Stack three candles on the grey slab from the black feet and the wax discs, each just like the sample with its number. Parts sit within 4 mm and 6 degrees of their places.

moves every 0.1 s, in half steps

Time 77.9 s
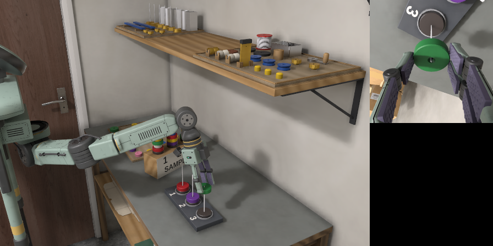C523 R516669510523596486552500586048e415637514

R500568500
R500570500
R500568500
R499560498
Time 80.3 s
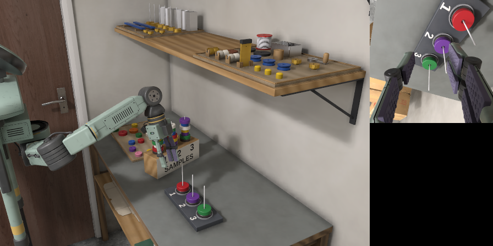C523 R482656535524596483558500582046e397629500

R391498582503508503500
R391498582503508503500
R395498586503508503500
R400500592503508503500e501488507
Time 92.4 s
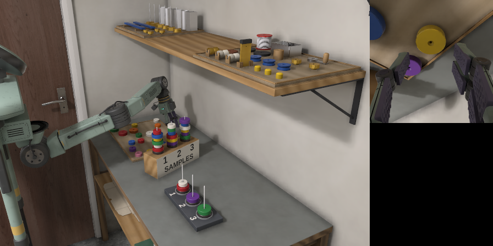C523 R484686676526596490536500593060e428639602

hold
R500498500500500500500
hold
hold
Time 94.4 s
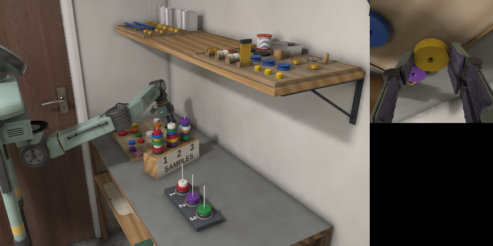C523 R481688672526596490536500593048e430639597

R441436411e512440386
R430448399
R428456396
R425456393
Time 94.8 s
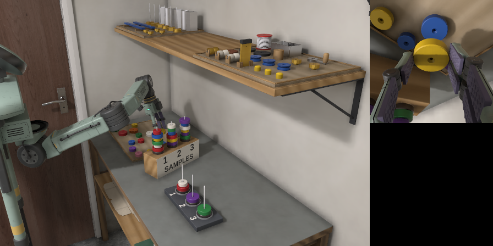C523 R467677652527596491535499594048e431628572

R426458394
R425458393
R428460393
R429458392
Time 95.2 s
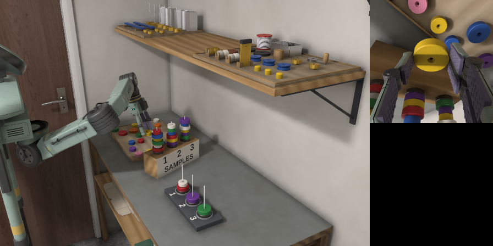C523 R451668630527596491535499594048e425621549

R437460388
R446460383
R462464377
R479468372
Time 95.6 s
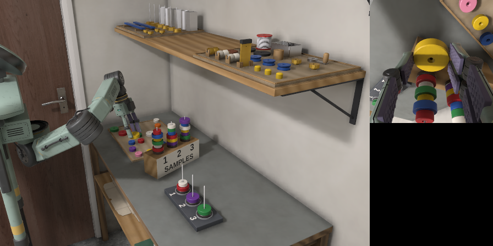C523 R441660605527596491535499594048e415619526

R503476370
R527480370
R552488380e447532427
R572494384e442512442
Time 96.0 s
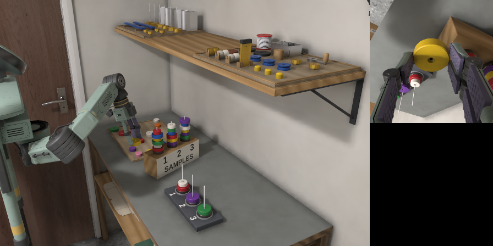C523 R448657579526596491535500594048e403626507

R586500395e457508460
R596502403
R604508409
R607512412
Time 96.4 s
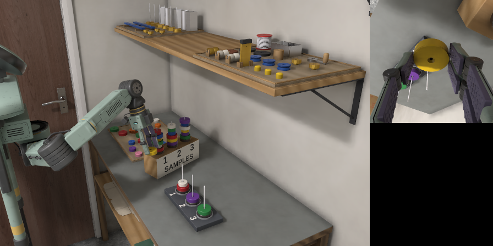C523 R468657560525596490536500593048e398629501

R607510412
R607510412
R608508414
R603508418
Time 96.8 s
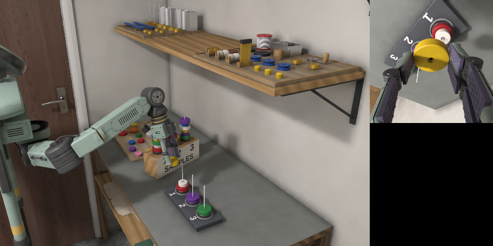C523 R490659542525596491536500593048e402633502

R593504424
R579504436
R559502452
R540502467499500498500
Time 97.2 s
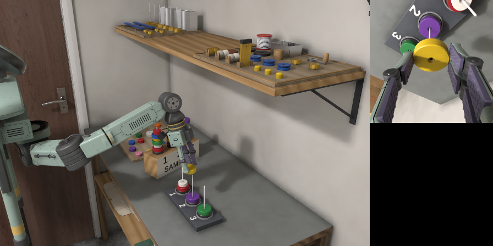C523 R504660530525596490536500593048e408634508

R521498484
hold
hold
hold
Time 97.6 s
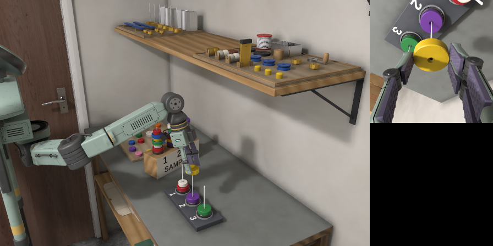C523 R506660528526596490536500593048e410634509

R502510499
R503520500
R503528500
R500530500
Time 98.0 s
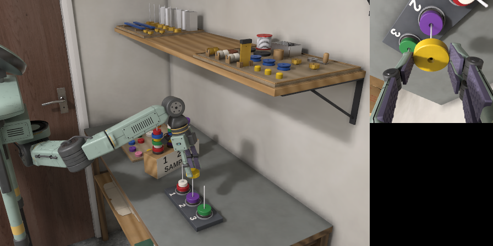C523 R506664528525596490536500593048e410635508

R499546498
R500562500
R500574500
R500572500
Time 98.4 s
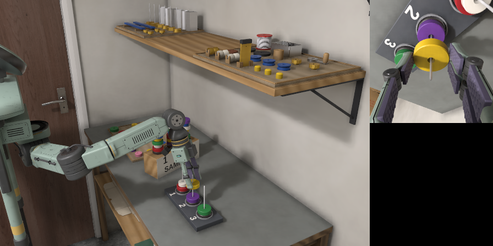C523 R506677528525596490536500593048e409641505

R500566500
R500552500
R500528500
R500510500500500500510
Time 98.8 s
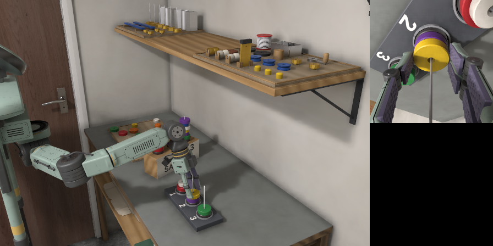C523 R506686528526596490536500593048e408647503

R500502500
hold
hold
hold
hold
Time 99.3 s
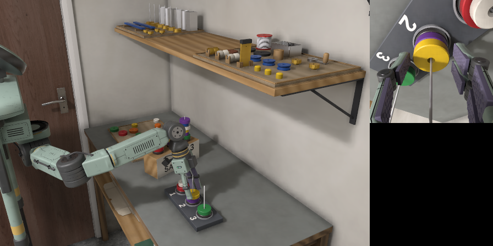C523 R506686528526596490536500593058e408647503

R500480500
R500454500
R498418501
R493394504500500500488e504452520
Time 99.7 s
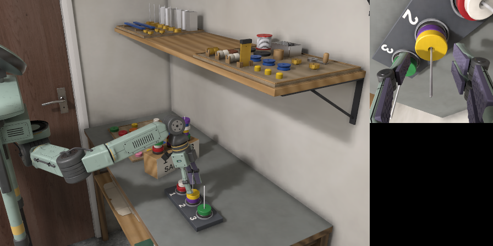C523 R506677528526596490536500593058e408642504

R469386519
R444398536
R420432554
R399466567
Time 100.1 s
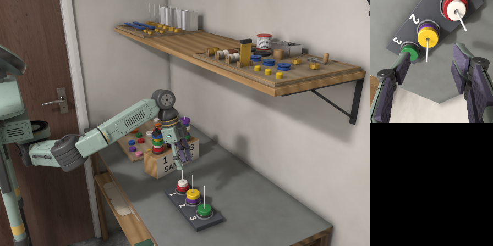C523 R495657535526596490536500593056e404632505

R389496570
R386508573
R390514575
R392518581
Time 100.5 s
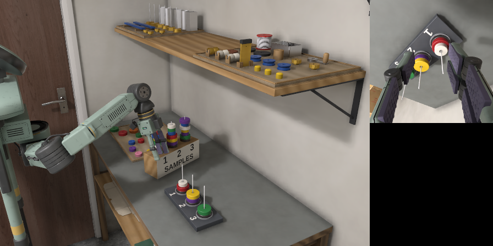C523 R473657551527596489536500593046e395630498

R398522589
R406524596
R416530605
R426532610
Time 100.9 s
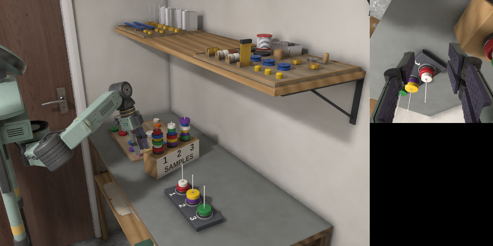C523 R453662570526596489536500593046e396628500

R437536613
R445538620
R455540625
R465542624e572486591
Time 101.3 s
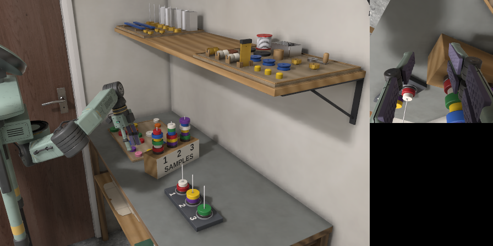C523 R441669595526596489536501593046e407622513

R470544627e586514605
R476544627e580520613
R478546630e566510621
R482544622502500499500e547502618
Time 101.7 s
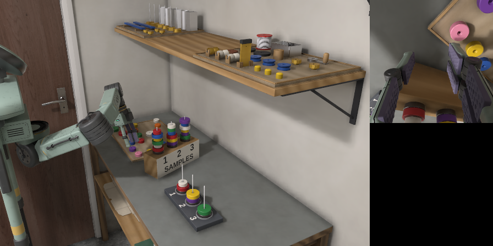C523 R436678621525596489536501593046e423623537

R482540614
R486534597
R491524569
R495516546
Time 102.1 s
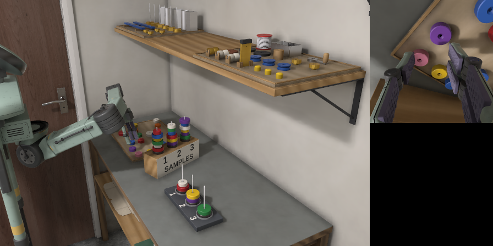C523 R433685641525596489536501593046e429624558

R497508524
R499504508
hold
hold
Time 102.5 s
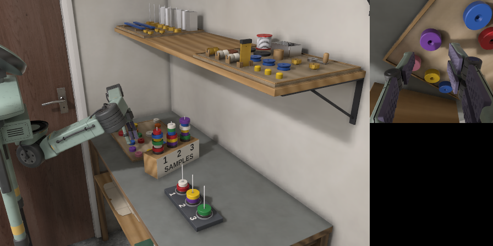C523 R433686644526596490536500593046e430625561

hold
R500518500
R500536500
R500548500
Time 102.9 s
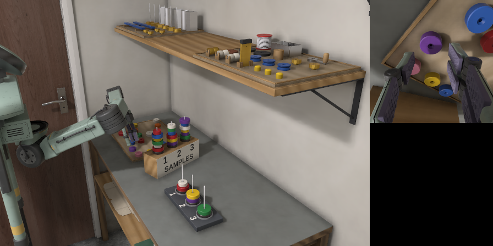C523 R433690644525596490536500593046e430626561

R500544500
R499530498
R499516498500500500460
R500504500500500500460
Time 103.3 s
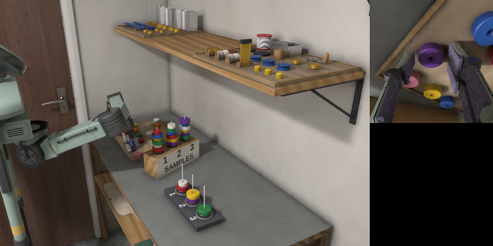C523 R433697644526596490536500593046e431629561

R501500502500500500460
R500500500502500499460
hold
hold
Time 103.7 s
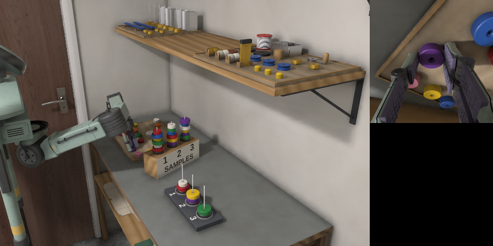C523 R432697644526596490536500593035e431629561

R501498502
R502480499
R501458492
R506438458
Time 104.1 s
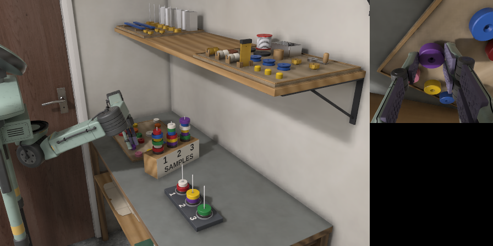C523 R433693643526596490536500593034e430627560

R512432420498500501500
R516436393
R518446381
R520452371
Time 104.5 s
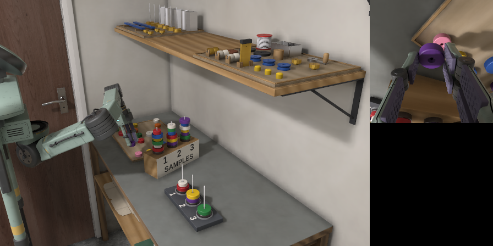C523 R436679623526596491536499593034e423623539

R520454371
R523456368
R527460373
R534462375
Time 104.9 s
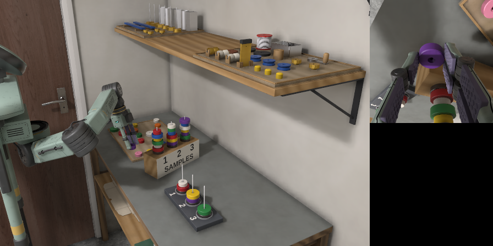C523 R440670597526596491535499594034e410626514

R542464375
R552470377e428508433
R562474379e430500444
R573476383e449508460
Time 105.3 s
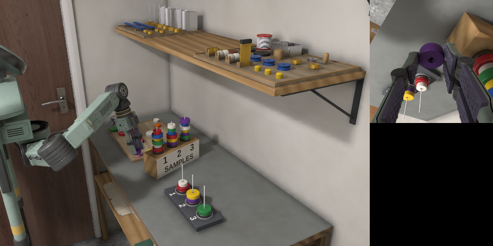C523 R451663571525596491536500593034e396629499

R581482389e471518473
R589490398
R596492400
R601496406
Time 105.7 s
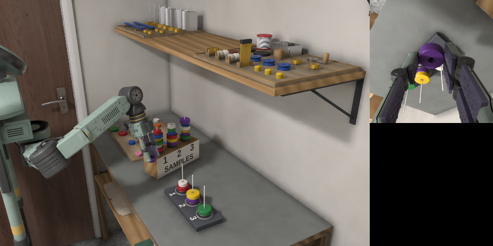C523 R469660549525596491536500593034e393633496

R605498411
R609502412
R611502411
R608502414
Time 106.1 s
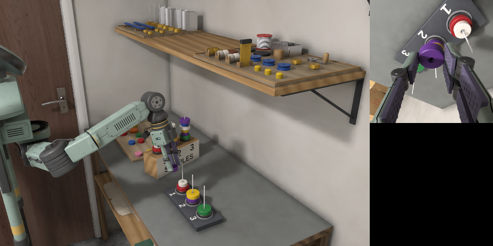C523 R491660530525597491536500593034e400634500

R605500416
R597500423
R584502435
R563502450
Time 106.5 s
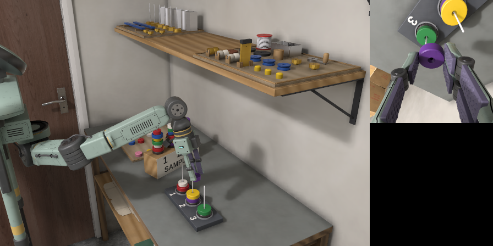C523 R510660514525596491536500593034e411634511

R542500469
R521500484
hold
R501500502500500500500
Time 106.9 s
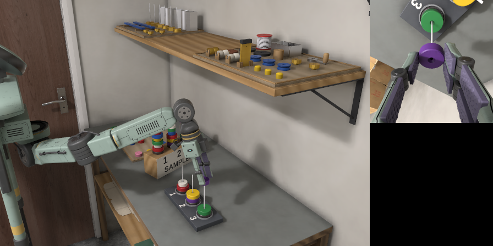C523 R516660509526596490536500593034e415634516

hold
hold
R501510502
R501520502
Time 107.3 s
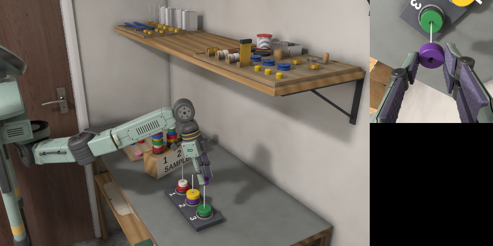C523 R516660510526596490536500593034e416634516

R502528499
R500530500
R500546500
R500564500
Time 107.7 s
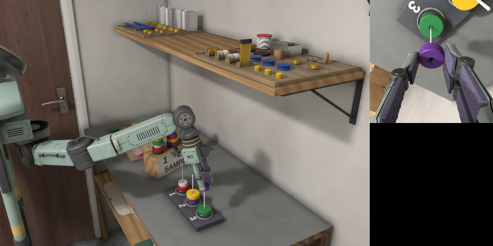C523 R516668510526596490536500593034e414638513

R502574499
R500574500
R500562500
R498550501
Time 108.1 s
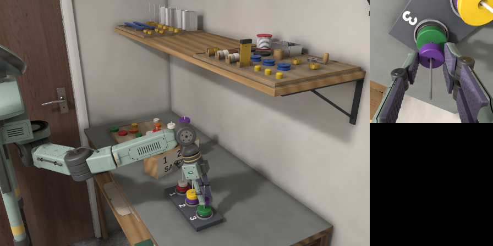C523 R516682510526596490536500593034e413645508

R500532500
R500514500500500500510
hold
hold
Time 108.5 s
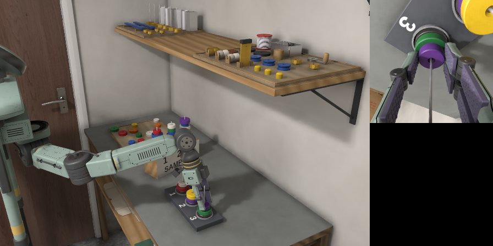C523 R516687510526596490536500593039e412647507

hold
hold
hold
R500478500
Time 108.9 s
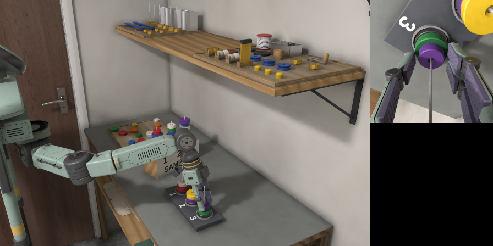C523 R516686510526596490536500593044e412647507

R500452500
R498416501
R492394507501500502516
R472384522
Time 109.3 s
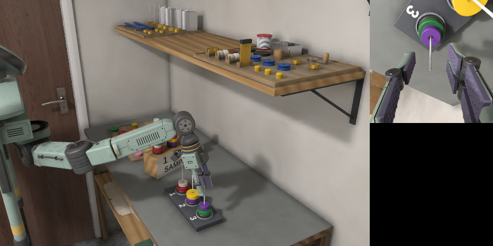C523 R515668511525596491536499593046e414639511

R447398543500500503500
R422432563500500503500e460472469
R405468577501500504500
R397496582502500506500
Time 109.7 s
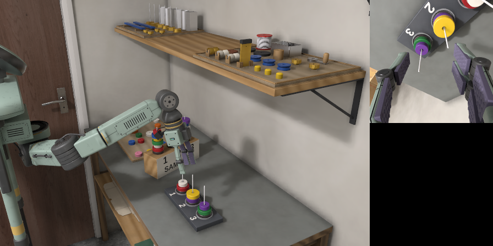C523 R498655524524597491536500593060e406632506

R394506585502500506500
R392510589502500506500
R393512588504500507500
R395512589504500507500e473490484
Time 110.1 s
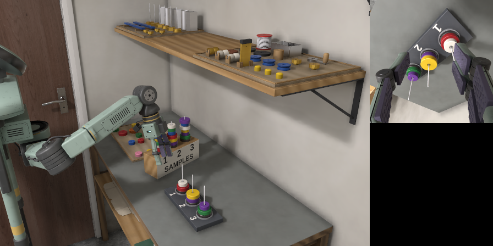C523 R476657543522597492535500593060e396632499

R399514591504500507500e471470494
R403514595504500507500e480468501
R407516600505500509500e498478510
R411518607505500509500
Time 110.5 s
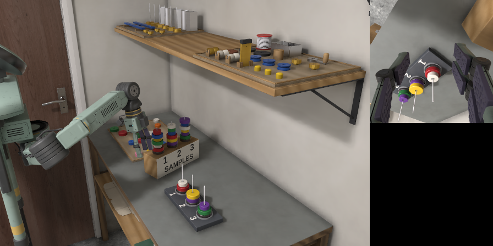C523 R456660563518598493536500593060e392626498

R416520611504500507500e532492528
R421520614504500507500e546494537
R427520617504500507500e551486549
R432522623504500507500e552474563
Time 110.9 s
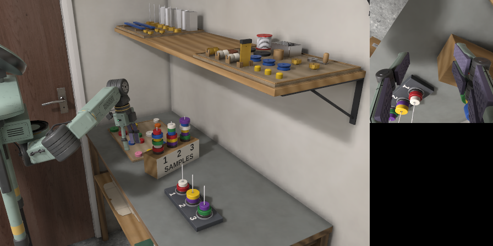C523 R441663587514599494536500593060e400623506

R438524626504500507500e563482575
R446524624504500507500e576502585
R449526627504500507500e586518598
R453528631e576510609
